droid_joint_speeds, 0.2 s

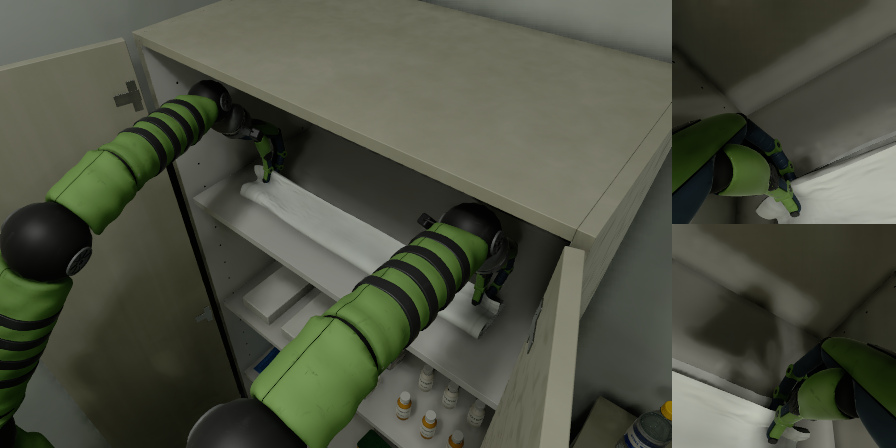R joints -30 30 -33 72 -12 45 13, 756 -253 1268, 1 0 -100, 99 -14 1, 4, tips 15 30 146, 23 49 144, 6 49 144. L joints -46 45 -76 72 35 50 -17, 754 275 1269, 0 0 -100, -99 -14 0, 4, tips 15 -33 147, 24 -51 144, 6 -51 143. Torso joints 536. Camera 209 -428 1924, 54 50 -68, 66 -75 -3

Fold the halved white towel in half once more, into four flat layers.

[0.02, 0.02, 0.01, -0.03, 0.01, 0.01, -0.01, 0.93, -0.006, -0.066, 0.005, 0.009, 0.056, 0.015, 0.002, 0.037, 0.009, 0.03, 0.01, 0.01, -0.03, 0.00, 0.01, 0.00, 0.92, 0.000, 0.062, 0.005, 0.009, -0.045, 0.015, 0.002, -0.037, 0.012, 0.000]
